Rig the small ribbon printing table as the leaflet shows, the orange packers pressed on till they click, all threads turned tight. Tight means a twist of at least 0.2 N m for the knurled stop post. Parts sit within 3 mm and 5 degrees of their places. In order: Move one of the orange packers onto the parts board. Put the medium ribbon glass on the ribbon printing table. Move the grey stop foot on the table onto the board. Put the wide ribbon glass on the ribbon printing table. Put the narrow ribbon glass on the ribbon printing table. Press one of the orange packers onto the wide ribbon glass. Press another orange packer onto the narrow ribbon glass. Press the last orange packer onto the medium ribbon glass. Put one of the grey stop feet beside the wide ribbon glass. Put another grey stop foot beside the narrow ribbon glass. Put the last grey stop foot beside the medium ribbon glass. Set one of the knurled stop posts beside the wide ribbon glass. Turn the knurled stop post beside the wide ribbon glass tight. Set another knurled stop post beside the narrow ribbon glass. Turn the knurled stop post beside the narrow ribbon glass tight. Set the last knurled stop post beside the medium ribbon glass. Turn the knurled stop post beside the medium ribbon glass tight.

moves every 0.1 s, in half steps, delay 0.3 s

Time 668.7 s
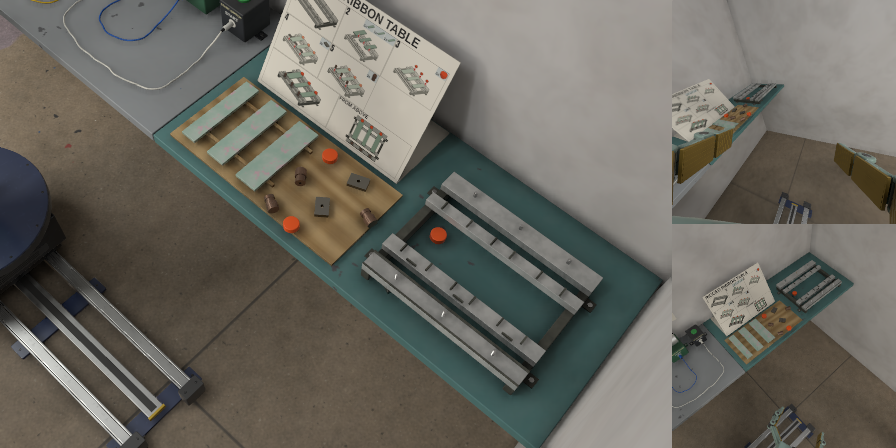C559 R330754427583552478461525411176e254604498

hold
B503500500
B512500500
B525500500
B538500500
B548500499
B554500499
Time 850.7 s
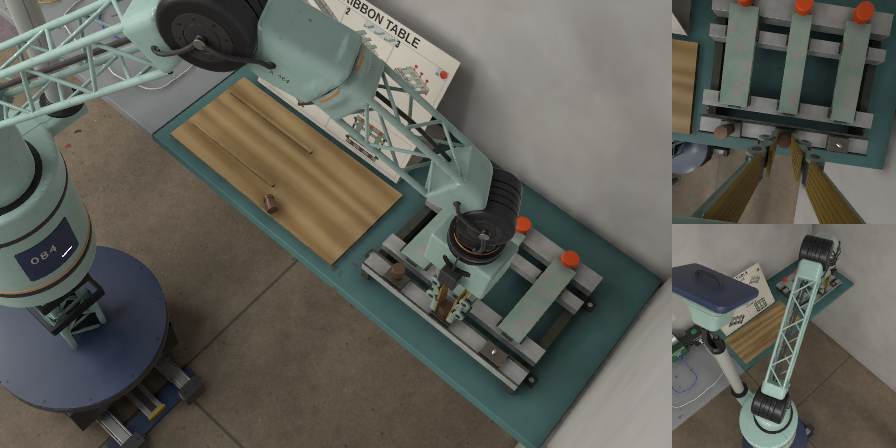C559 R564811400500600500570500428024e471659426

R500500498502556500500
R500500498500536500500
R502500498498520500500
R500500498498512500500
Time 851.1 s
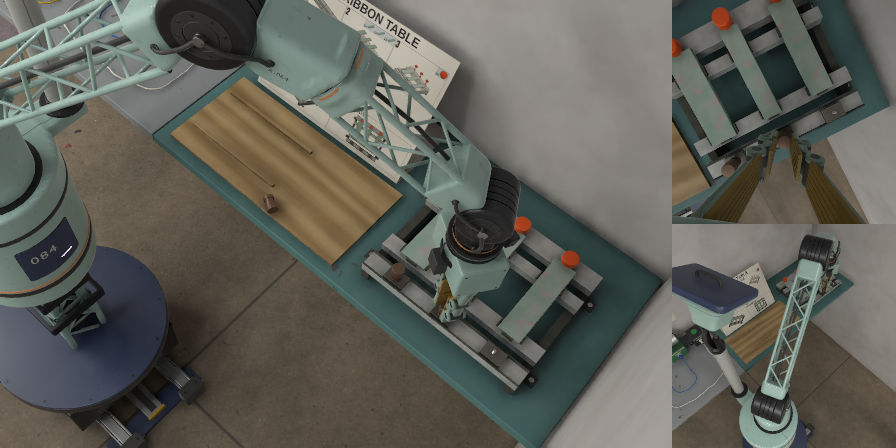C559 R564811400500600500517500401024e471659426

hold
hold
R500500498500500498514
hold
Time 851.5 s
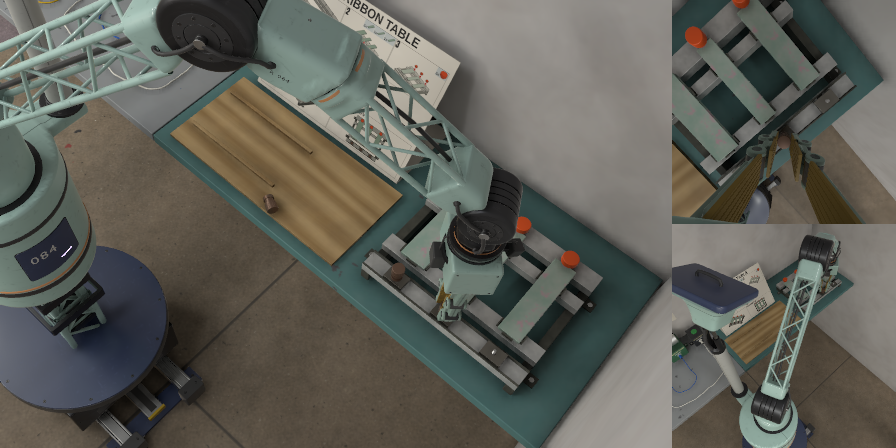C559 R564811400499600500498500400024e471659426

hold
hold
hold
hold
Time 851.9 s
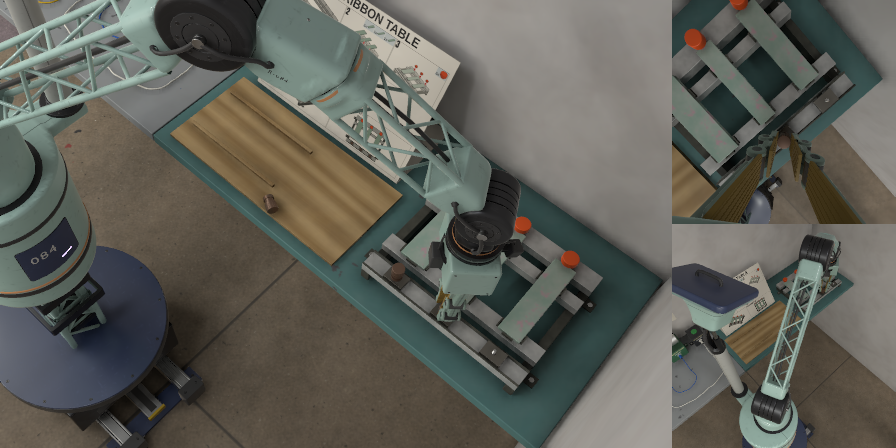C559 R564811400500600500498500400027e470659426

hold
R493474505500500500509
R480450516500496498500
R450452537501480492500
R426474555502462484500
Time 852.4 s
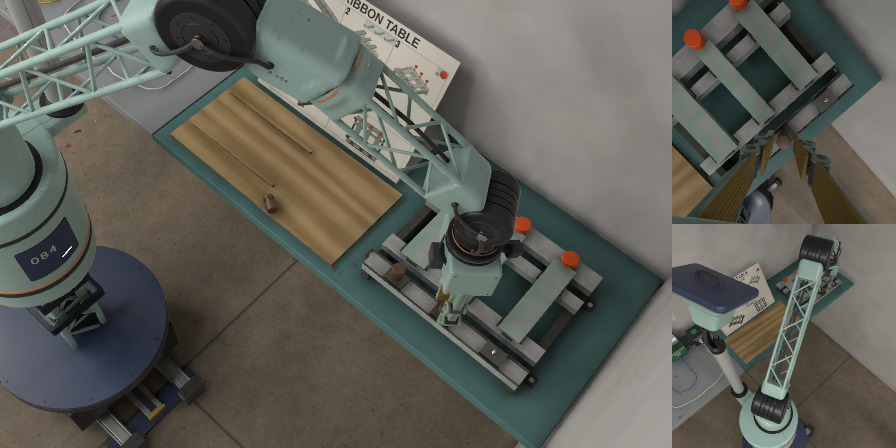C559 R564811400500600500498500400038e470659425

R418490562502454480500
R420492560504454480500
R431498551508458485500
R440498542509460487500
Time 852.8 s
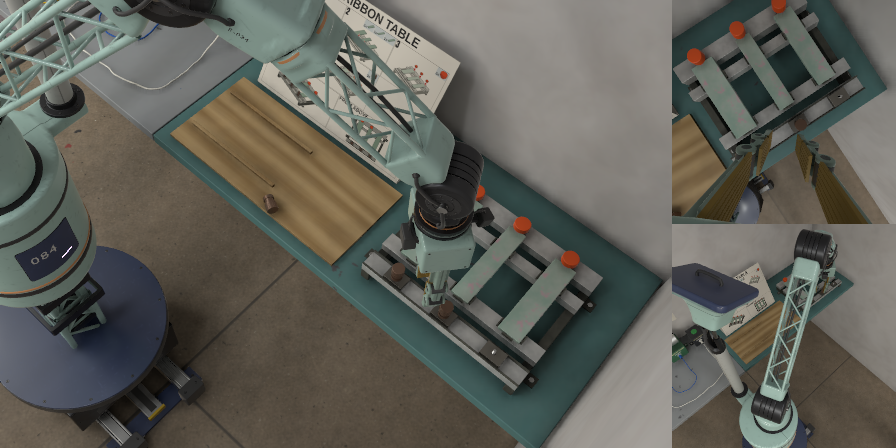C559 R552803409509600501517500401047e459645430

R450500537511462489500
R454500536511466491500
R456500534513468491500
R456500534513466491500
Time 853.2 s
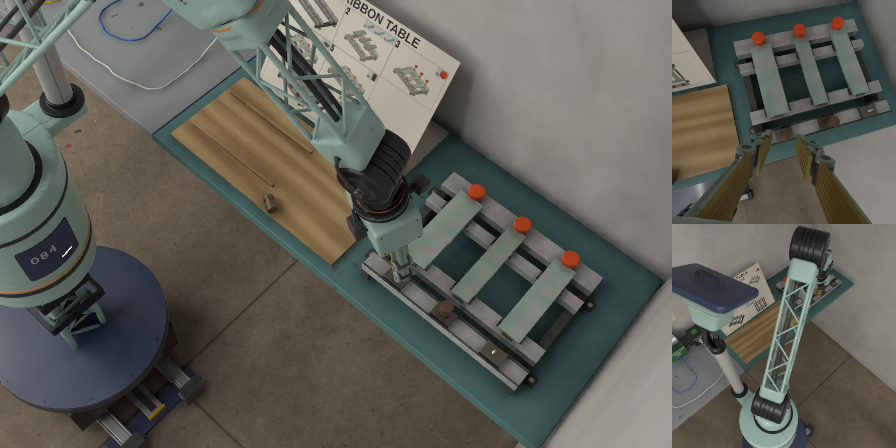C559 R538802419521597508546498411047e446632433

R458500534513466491500
R458500536515464491500
R450500537517460492500
R444500543521456490500
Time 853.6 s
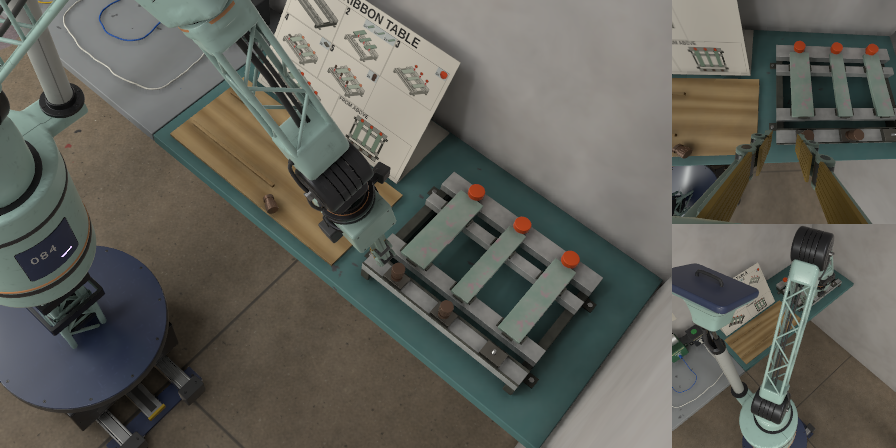C559 R528802427526595520566498425047e439628431

R432500554525448490500
R422498561529438491500
R413500568533432493500
R407500571535430495500
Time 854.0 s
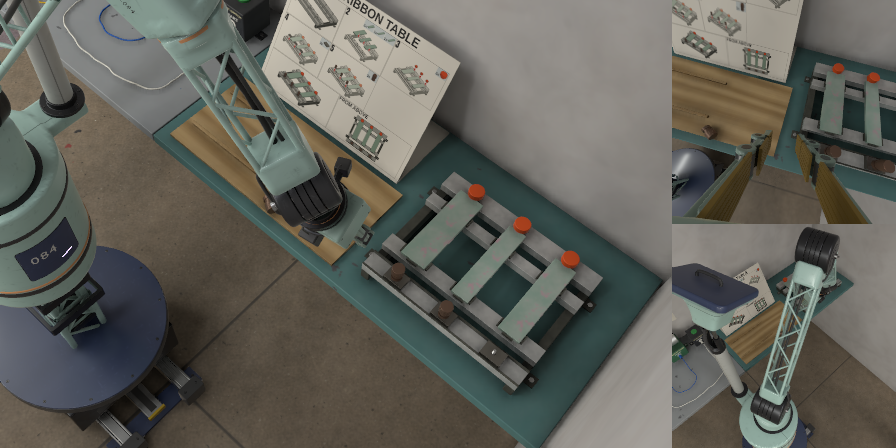C559 R516802436524590537585498448047e436627427

R407504569534434501500
R411510566532440505500
R424524555527448507500
R444542543523456508500
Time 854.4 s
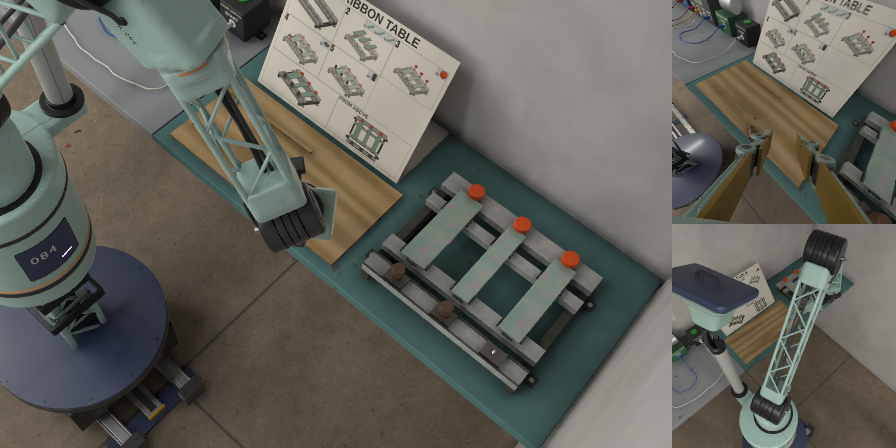C559 R497802450506579561600498493047e439631421

R467556525517466508500
R487560511513478507500
R498544502508488505500
R500520500
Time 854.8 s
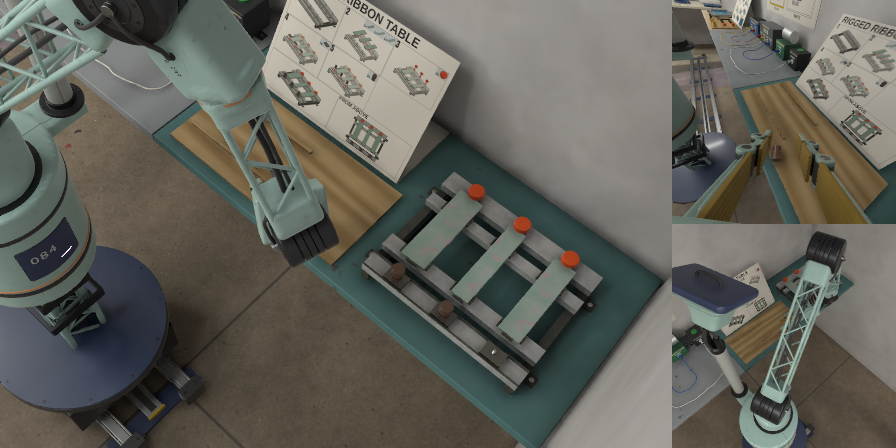C559 R482809461481568571596499527047e451641419

hold
hold
R500506500
R500526498
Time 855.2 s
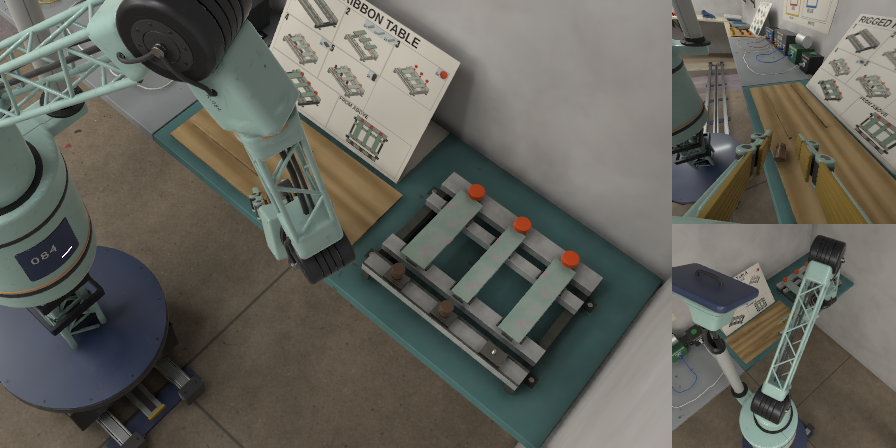C559 R482816461473564572594500535047e462653416

R498548498498498498500
R498556500
R498548500
R500528498
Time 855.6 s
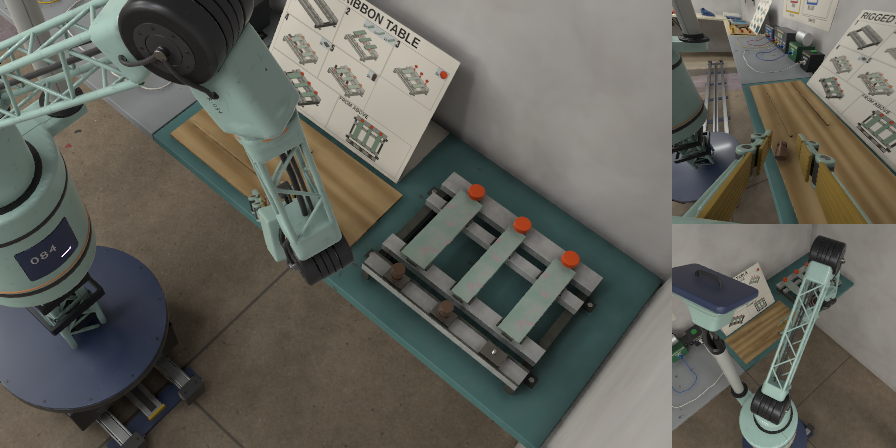C559 R481820461473564572594500535047e463654416

hold
hold
R500500502
hold
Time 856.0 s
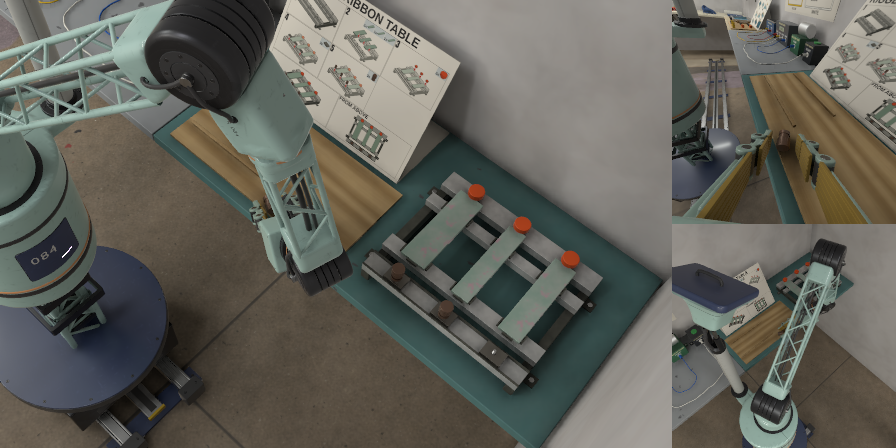C559 R481828461473564572593500535047e469662414

R500500500
R500500498500500500464
hold
hold
hold
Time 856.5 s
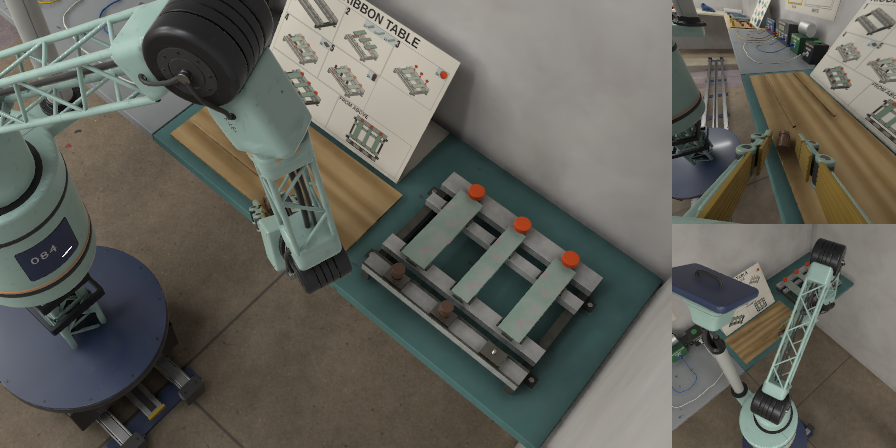C559 R481828461473565571594499535047e469661414

hold
hold
hold
hold
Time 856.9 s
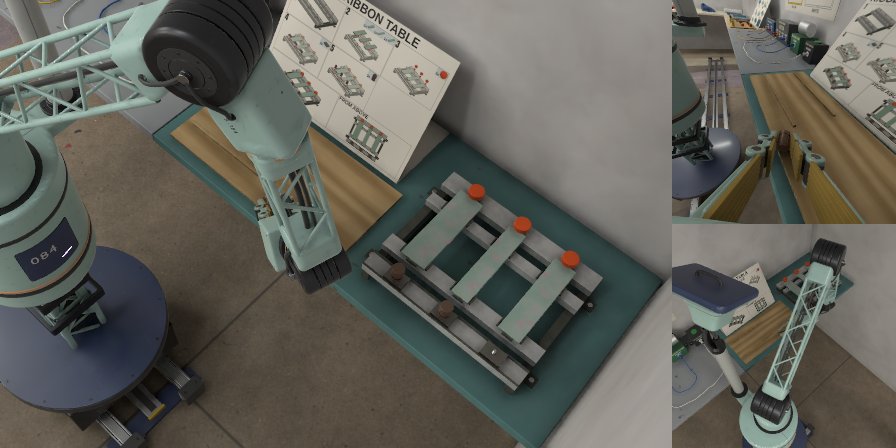C559 R481828461473565571594499535024e469661414

R500472500
R500442500500500498500
R500418500499496486500
R504412498501490474500
R517410486500486464500
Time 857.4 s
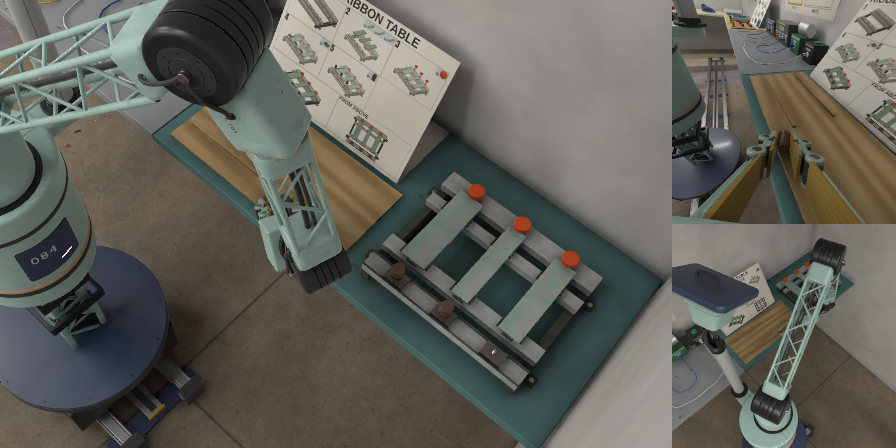C559 R481826461473564572594499535024e467660414

R537416469498486458500
R561440450499486454500
R579464435497484451500
R592486425495482451500
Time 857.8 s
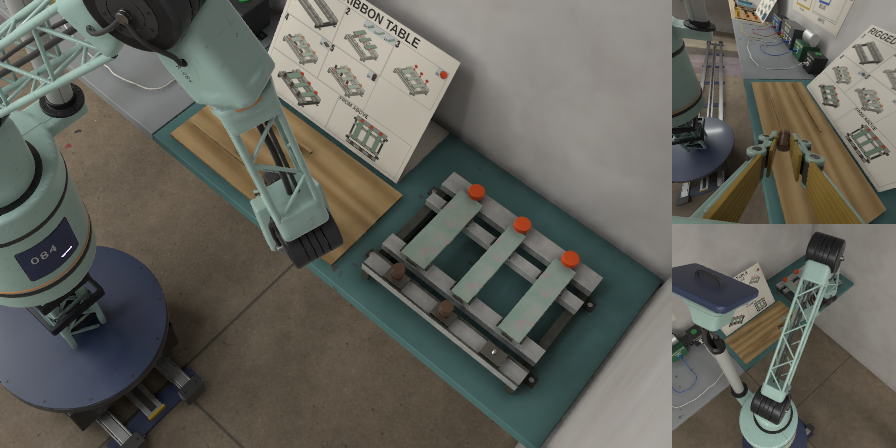C559 R483808460482570569590483541024e452641419

R594494423491480449500
R596500421487480446500
R594500421485478446500
R596500421481476446500
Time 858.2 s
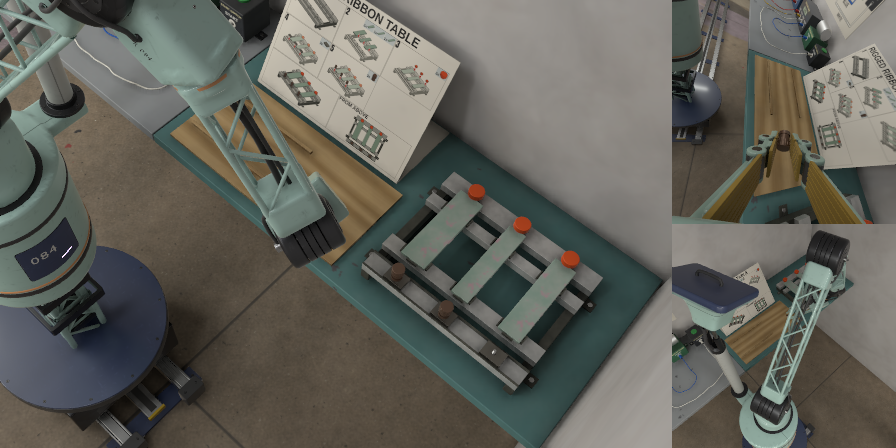C559 R498798447498576566573456553024e443634417

R596502421479476446500
R594500421477474448500
R594500421475474449500
R596500421473474451500
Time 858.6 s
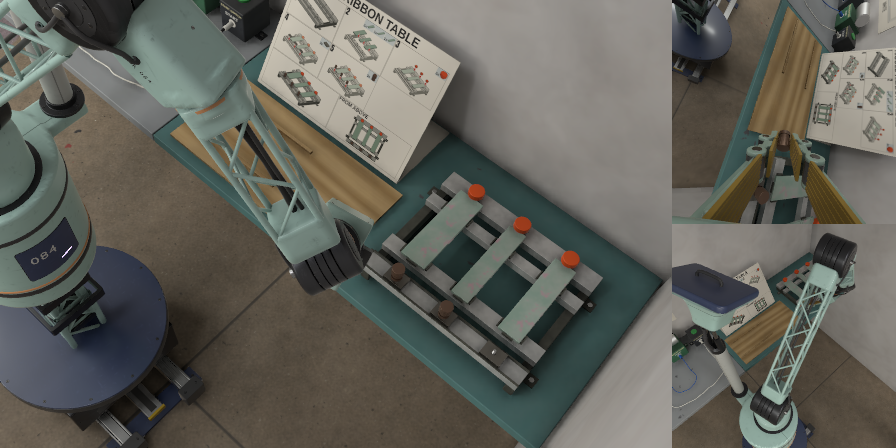C559 R519798430515578560540440569024e443637411

R596500421470474453500
R596498419468476455500
R596500421468476457500
R596502421468476461500
